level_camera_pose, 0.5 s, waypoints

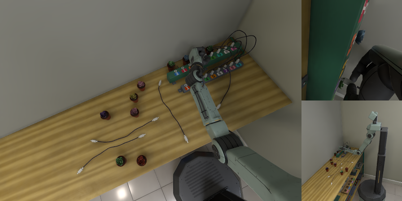R 255 752 587, 79 33 52, -55 2 83, 0, tips 23 43 128, 25 67 132, 8 54 75, -14 52 68. Base. Camera 840, -10 92 37, 99 11 0
R564688397579533552445502583000t500500500i500500500m500500500r500500500 B500500500

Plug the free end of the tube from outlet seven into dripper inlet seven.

R563692395579533551445502583000t502521489i506475479r500499500
